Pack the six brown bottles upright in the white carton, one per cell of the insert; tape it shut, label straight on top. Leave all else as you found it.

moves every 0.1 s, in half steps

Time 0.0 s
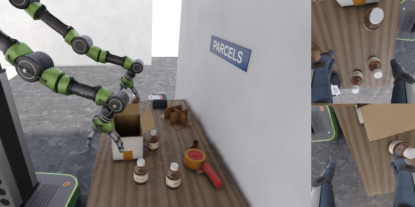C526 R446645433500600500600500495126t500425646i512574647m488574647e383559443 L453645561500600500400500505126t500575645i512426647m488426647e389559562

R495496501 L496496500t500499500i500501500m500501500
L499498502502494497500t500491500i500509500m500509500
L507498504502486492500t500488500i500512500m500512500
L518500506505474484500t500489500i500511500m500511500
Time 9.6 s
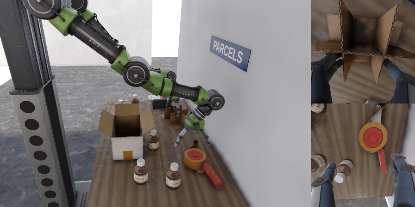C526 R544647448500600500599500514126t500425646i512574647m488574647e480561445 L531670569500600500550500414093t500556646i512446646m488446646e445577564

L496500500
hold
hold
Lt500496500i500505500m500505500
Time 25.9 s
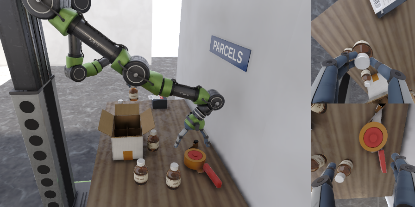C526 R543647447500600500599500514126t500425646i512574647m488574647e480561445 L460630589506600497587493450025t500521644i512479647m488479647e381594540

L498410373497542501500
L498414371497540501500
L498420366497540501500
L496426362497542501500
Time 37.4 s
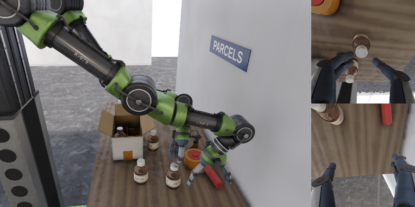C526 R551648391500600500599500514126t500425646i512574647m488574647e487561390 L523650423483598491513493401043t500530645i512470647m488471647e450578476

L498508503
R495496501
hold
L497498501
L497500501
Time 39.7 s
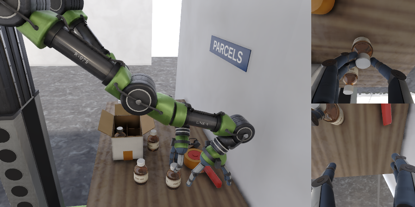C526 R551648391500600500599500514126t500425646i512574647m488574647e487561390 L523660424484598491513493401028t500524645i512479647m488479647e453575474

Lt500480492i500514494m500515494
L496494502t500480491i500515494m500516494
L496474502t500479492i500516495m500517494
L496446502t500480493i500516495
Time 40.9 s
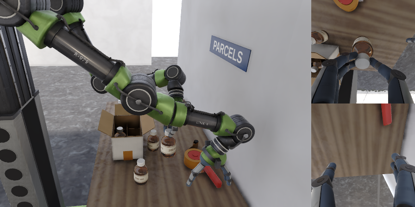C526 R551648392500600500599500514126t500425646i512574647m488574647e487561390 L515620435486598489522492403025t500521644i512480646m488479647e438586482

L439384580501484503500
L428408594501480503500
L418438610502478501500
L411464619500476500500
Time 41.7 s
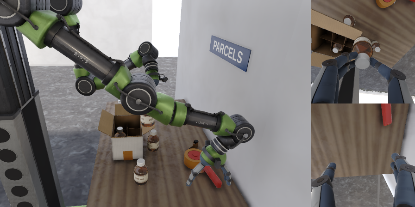C526 R551647392500600500599500514126t500425646i512574647m488574647e487561390 L490606468488598485546492411025t500521644i512480646m488479647e415594494

L408522624502474501500
L410530621502474501500
L415542612502476501500
L426552598500480500500
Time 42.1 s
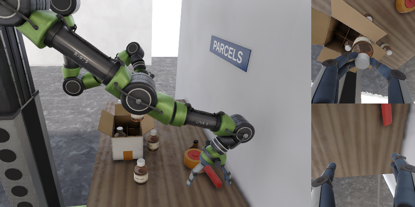C526 R551647392500600500599500514126t500425646i512574647m488574647e487561390 L477609484490598484556493418025t500521644i512480646m488479647e397595495

L447560569500486500500
L469562540
L485548517502496501500
hold
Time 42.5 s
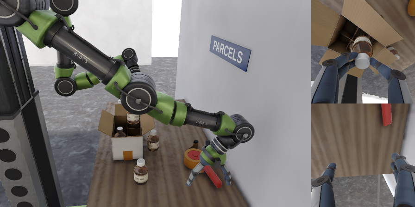C526 R551647392500600500599500514126t500425646i512574647m488574647e487561390 L471619493490598483561493421025t500521644i512480646m488479647e388595491

hold
hold
hold
hold
L499524502
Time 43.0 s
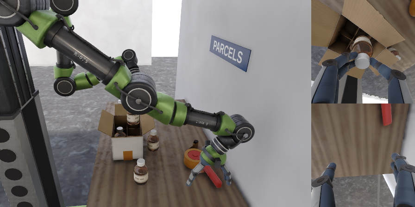C526 R551647392500600500599500514126t500425646i512574647m488574647e487561390 L471620493490598484561493421025t500521644i512480646m488479647e387595491

L499550502
L498574503
L498584503
L498584503
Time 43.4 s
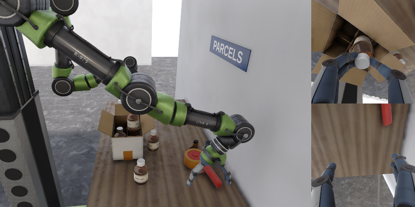C526 R551647392500600500599500514126t500425646i512574647m488574647e487561390 L471629494490598484561493421025t500521644i512480646m488479647e385594490

L498580503
L499586502
L497592501
L497594501m500518493
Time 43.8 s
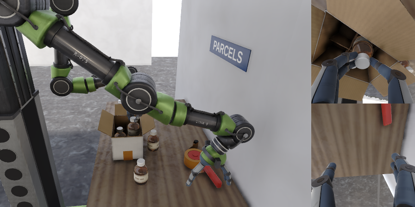C526 R551647392500600500599500514126t500425646i512574647m488574647e487561390 L471645494490598484561493421025t500521644i512480646m488479647e384594490

L497588501
L497572501
L498556499
L498534499
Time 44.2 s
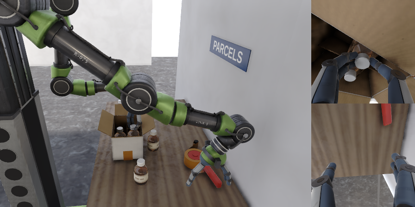C526 R551647392500600500599500514126t500425646i512574647m488574647e487561390 L471656494490598484561493421025t500521644i512480646m488479647e384594490

hold
L497506501
hold
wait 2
L499498502
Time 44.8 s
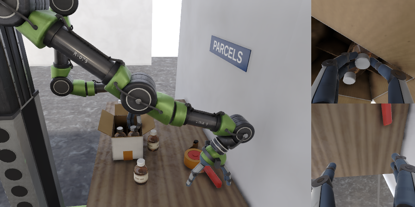C526 R551647392500600500599500514126t500425646i512574647m488574647e487561390 L471657494490598484561493421025t500522644i512480646m488480646e384594490

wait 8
Lt500490497i500509497m500509497
Lt500499500i500501500m500501500
Lt500501500i500499500m500499500
Lt500502500i500497500m500497500
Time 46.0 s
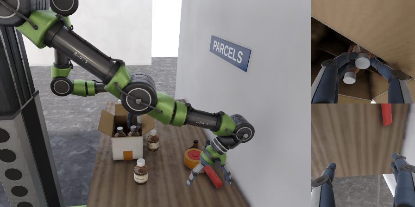C526 R551647392500600500599500514126t500425646i512574647m488574647e487561390 L471657494490598484561493421028t500523645i512479647m488478647e384594490

Lt500502500i500497500m500497500
hold
hold
hold
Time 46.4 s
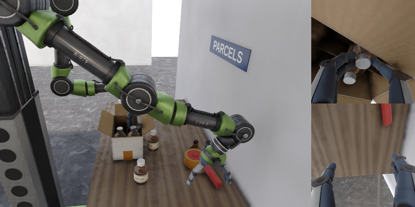C526 R551647392500600500599500514126t500425646i512574647m488574647e487561390 L471657494490598484561493421033t500526645i512476647m488476647e384594490

L498486499t500500499
L497466498
L495432504500498500500
L492398514500494500500
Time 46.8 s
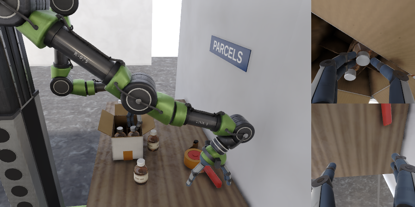C526 R551647392500600500599500514126t500425646i512574647m488574647e487561390 L471653494490598484561493421033t500526644i512476647m488476647e383594490

L481382540500484500500i500499500m500499500
L467384571500470500500t500500501i500498500
L453400602500456500500t500501501m500499500
L447416624500444500500t500501501m500499500
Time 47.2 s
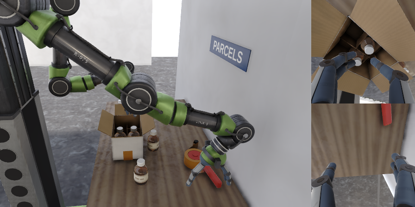C526 R551647392500600500599500514126t500425646i512574647m488574647e487561390 L468638500492598483569493428034t500526644i512475647m488475647e382593486

L444434637500438500500
L442452645499434502500
L443470650501434503500
L445484656501434503500
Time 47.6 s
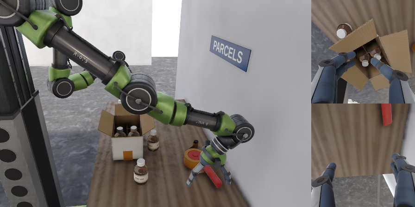C526 R551647392500600500599500514126t500425646i512574647m488574647e487561390 L459627524499598480590492457035t500527645i512474647m488474647e386593481

L450500659502436501500
L452512660502438501500
L453528658502442501500
L451544652502446501500
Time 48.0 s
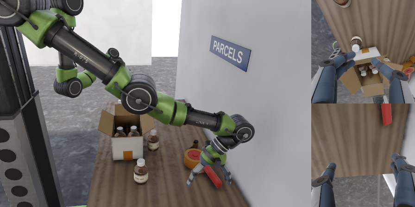C526 R551647392500600500599500514126t500425646i512574647m488574647e487561390 L452628548506598481599492489036t500527645i512474647m488474647e394595485

L449562644502452501500
L449578637502456501500
L447588629502460501500
L448592623502464501500
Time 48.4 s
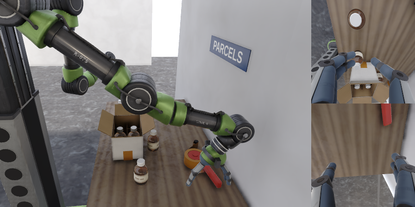C526 R551647392500600500599500514126t500425646i512574647m488574647e487561390 L444638569510598482599493514036t500527645i512474647m488474647e399595494

L453584607503468502500
L462570587503474502500
L471548560503482502500
L482528534
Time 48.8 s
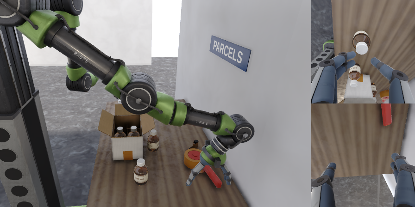C526 R551647392500600500599500514126t500425646i512574647m488574647e487561390 L438650584512598484596493529036t500527645i512474647m488474647e400595503

hold
hold
hold
hold
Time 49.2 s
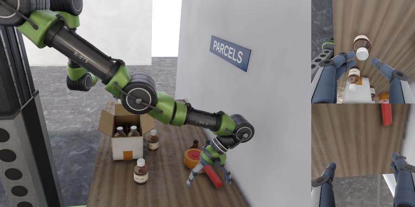C526 R551647392500600500599500514126t500425646i512574647m488574647e487561390 L437651586512598485595493530036t500527645i512474647m488474647e400595504

hold
hold
L501498498
hold
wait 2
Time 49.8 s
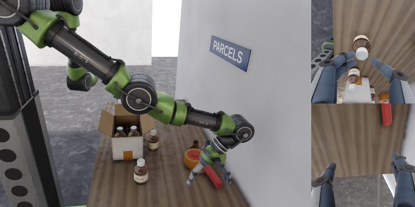C526 R551647392500600500599500514126t500425646i512574647m488574647e487561390 L437651586511598485595493530036t500527645i512474647m488474647e400595504

hold
L499518497t500504501i500496500m500496500
L499534497
L499548497t500503500i500497500
L501550498
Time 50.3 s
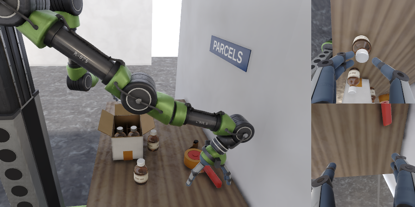C526 R551647392500600500599500514126t500425646i512574647m488574647e487561390 L437656586511598485595493530042t500530646i512471647m488471647e400595504

L500536500
L498522499
hold
hold
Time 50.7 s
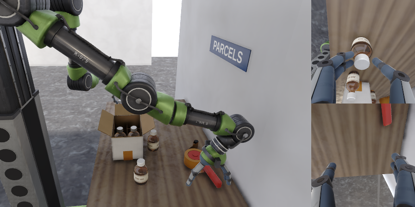C526 R551647392500600500599500514126t500425646i512574647m488574647e487561390 L438660586512598485595493530043t500530645i512471647m488470647e400595504

hold
hold
Lt500495500i500505500m500506500
hold
Lt500495500i500505500
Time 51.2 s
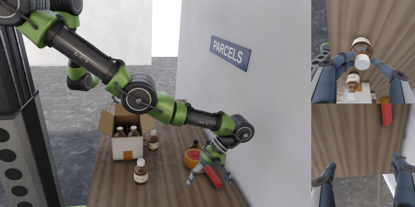C526 R551647392500600500599500514126t500425646i512574647m488574647e487561390 L438660586511598485595493530036t500527645i512474647m488474647e400595504

Lt500495500i500505500m500506500
Lt500495500i500505500m500506500
Lt500495500i500505500m500501500
Lt500501500i500505500
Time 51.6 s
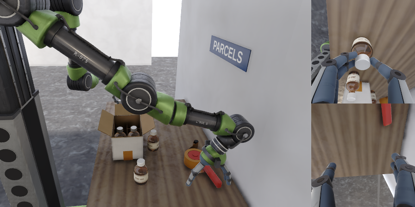C526 R551647392500600500599500514126t500425646i512574647m488574647e487561390 L437660586511598485595493530029t500523646i512478647m488477647e400595504

Lt500496498i500503499m500506498
Lt500487495i500509497m500513496
Lt500483494i500511496m500514496
L498484499
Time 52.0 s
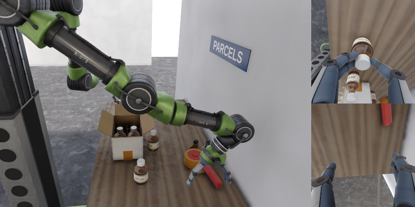C526 R551647392500600500599500514126t500425646i512574647m488574647e487561390 L438661586511598485595493530026t500522645i512480647m488478647e400595504

L498462499t500485495
L501428494
L504396486500504500500
L511376467500510500500t500485495i500511496m500514495
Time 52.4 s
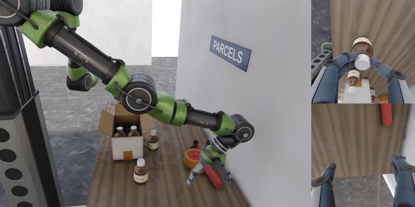C526 R551647392500600500599500514126t500425646i512574647m488574647e487561390 L438652585511598486595493530026t500522645i512480647m488478647e400595503

L518372443500518500500t500483494i500513496m500516495
L526378420498524499500t500481493i500515495m500518494
L530382406498528499500t500480492i500516494
L532384400498530499500
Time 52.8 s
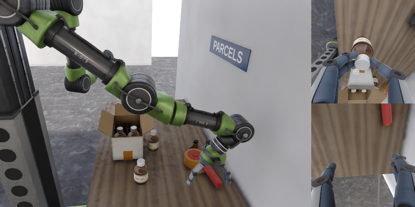C526 R551647392500600500599500514126t500425646i512574647m488574647e487561390 L442633576510598485598493520025t500521645i512480646m488478647e400595498

L532388396498530499500
L534392392498530499500
L535400386498530499500
L537410380500532500500
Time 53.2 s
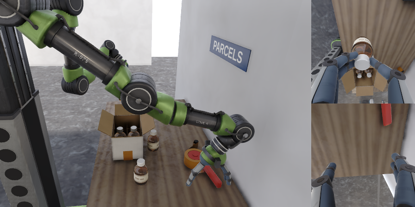C526 R551647392500600500599500514126t500425646i512574647m488574647e487561390 L447616559507598484600493504025t500521644i512480646m488478647e398595493

L537424371498536499500
L539438365498542499500
L538452358497550501500
L540468354497556501500
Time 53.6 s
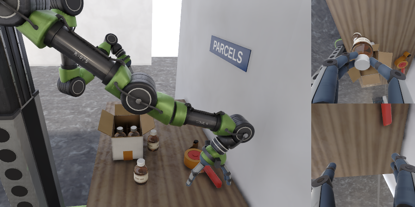C526 R551647392500600500599500514126t500425646i512574647m488574647e487561390 L453607542504598483599493487025t500521644i512480646m488478647e395595488

L541484352498562499500
L542500351498564499500
L544510352497562498500
L544518352497556498500
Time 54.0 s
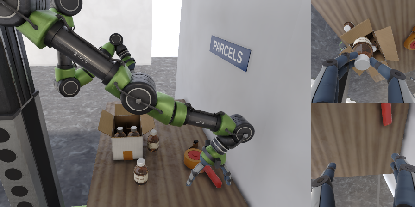C526 R551647392500600500599500514126t500425646i512574647m488574647e487561390 L461604517497598483588494452025t500521644i512480646m488478647e390595487

L546524353497550498500
L546528353498544499500
L543534353498540499500
L540538359498534499500
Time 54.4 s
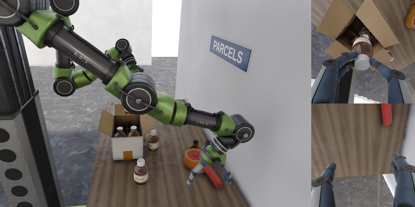C526 R551647392500600500599500514126t500425646i512574647m488574647e487561390 L468608494493598484573494432025t500521644i512480646m488478647e387594491

L537544368498532499500
L527550395498524499500
L517556433
L508552467
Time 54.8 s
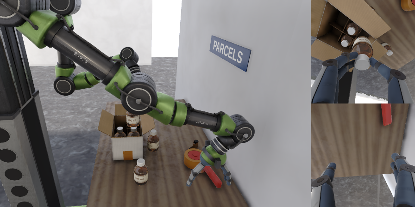C526 R551647392500600500599500514126t500425646i512574647m488574647e487561390 L473615477490598485562494422025t500521644i512480646m488478647e388595494

hold
L499518497498502499500
hold
hold
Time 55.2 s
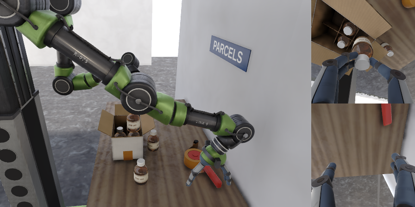C526 R551647392500600500599500514126t500425646i512574647m488574647e487561390 L474620476490598484561493421025t500521644i512480646m488478647e386594494

hold
L498498499
L498508499
L499528502
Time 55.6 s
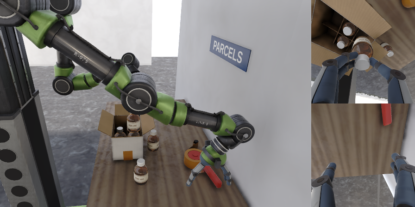C526 R551647392500600500599500514126t500425646i512574647m488574647e487561390 L474621475490598484561493421025t500521644i512480646m488478647e386594494

L499552502
L501572503
L499580502
L499576502
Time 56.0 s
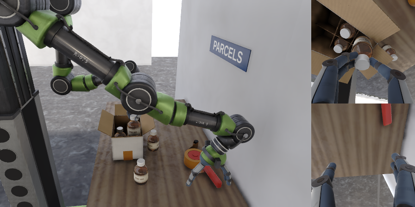C526 R551647392500600500599500514126t500425646i512574647m488574647e487561390 L474632476490598484561493421025t500521644i512480646m488478647e384594494

L499570502
L499566502
L497572501
L497584501
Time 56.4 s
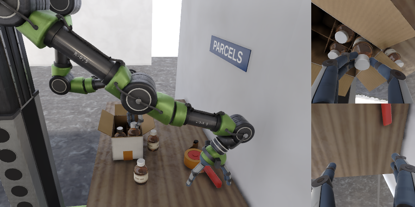C526 R551647392500600500599500514126t500425646i512574647m488574647e487561390 L474643476490598484561493421025t500521644i512480646m488478647e383594494

L497586501
L497578501t500481493m500519493
L497564501
L497550501
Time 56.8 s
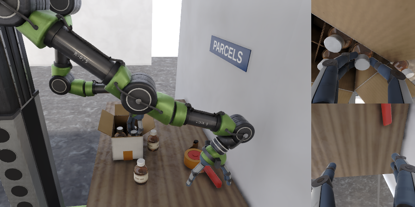C526 R551647392500600500599500514126t500425646i512574647m488574647e487561390 L474655476490598484561493421025t500521644i512480646m488478647e382594494

L497536501
hold
hold
hold
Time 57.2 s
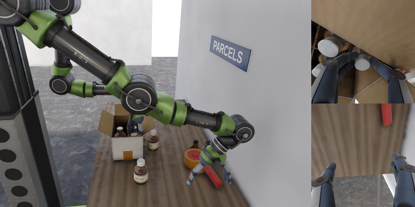C526 R551647392500600500599500514126t500425646i512574647m488574647e487561390 L474658476491598484561493421025t500521644i512480646m488479647e383594494

hold
L499498502
hold
hold
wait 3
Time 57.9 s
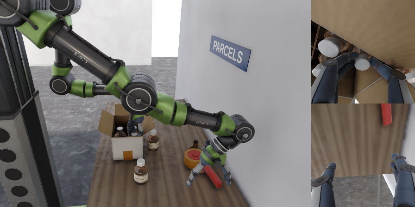C526 R551647392500600500599500514126t500425646i512574647m488574647e487561390 L474658476490598484561493421025t500521645i512480646m488479647e383594494

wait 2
Lt500482494m500517494
Lt500491498i500508498m500509498
Lt500500499i500499500m500500501
Lt500501500i500498500m500498500
Lt500502500i500497500m500497500
Lt500502500i500497500m500497499
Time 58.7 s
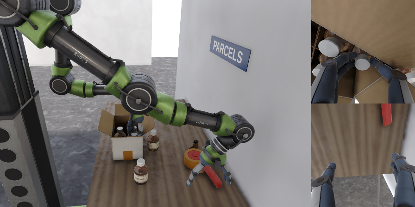C526 R551647392500600500599500514126t500425646i512574647m488574647e487561390 L474658476490598484561493421030t500524645i512478647m488476647e383594494

hold
Lt500501500
hold
L497486501t500501499
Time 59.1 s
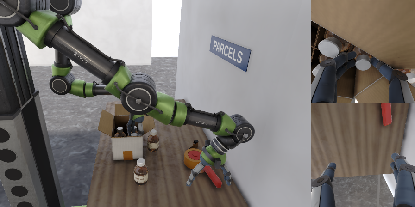C526 R551647392500600500599500514126t500425646i512574647m488574647e487561390 L474658476490598484561493421034t500526645i512476647m488474646e383594494

L496466500
L495436504500498500500
L497404510499496502500
L497388536496488502500t500499500i500499499
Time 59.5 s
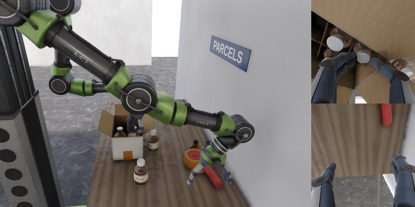C526 R551647392500600500599500514126t500425646i512574647m488574647e487561390 L474652476491598484561493421035t500527644i512476647m488474646e382594494

L497388568494476506500t500500501i500499500
L495402599492464509500i500498500
L491416620490456513500
L483434634489452514500
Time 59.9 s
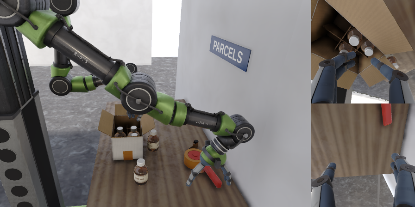C526 R551647392500600500599500514126t500425646i512574647m488574647e487561390 L474634489490597478573493432035t500527645i512474646m488474646e383594491

L473448642487448513500
L461466647486446512500
L450480647485444510500
L436494643485444510500
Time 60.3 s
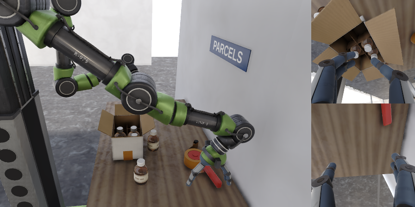C526 R551647392500600500599500514126t500425646i512574647m488574647e487561390 L469627511491594468590493456035t500527645i512474646m488474646e389594488

L425506637483442509500
L416522629483444506500
L408540620484444504500
L403558608485446502500
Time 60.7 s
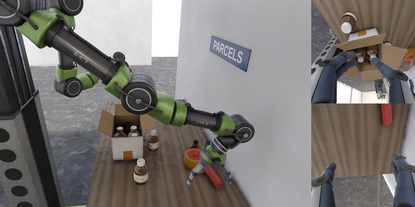C526 R551647392500600500599500514126t500425646i512574647m488574647e487561390 L457629531500590457599493486035t500527645i512474646m488474646e393595486

L403574593485448502500
L420588560487456502500
L449596519490468501500
L479590485496480500500
